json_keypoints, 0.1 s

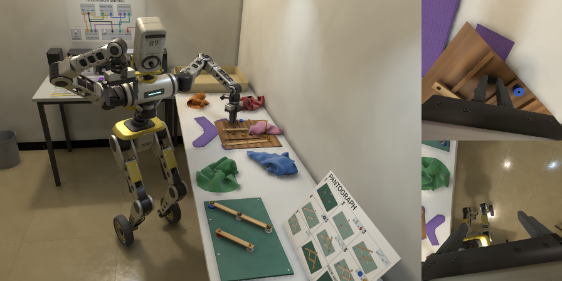R 331 -268 422, 0 0 -100, 0 -100 0, 110. L 156 518 29, 0 0 -100, -9 100 0, 19. Base. Camera 1547 -787 999, -67 55 -51, 61 79 5
{"right": {"points": [331.2, -268.1, 541.5, 331.1, -203.2, 421.5, 331.1, -333.2, 421.5]}, "left": {"points": [156.1, 518.1, 149.2, 154.7, 537.8, 29.2, 158.1, 498.7, 29.1]}, "base": [0.0, 0.0, 0.000]}

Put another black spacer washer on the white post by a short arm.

{"right": {"points": [330.9, -268.6, 541.5, 330.9, -203.6, 421.5, 330.9, -333.6, 421.5]}, "left": {"points": [156.6, 518.0, 192.1, 155.4, 534.7, 72.1, 158.3, 501.3, 72.1]}}
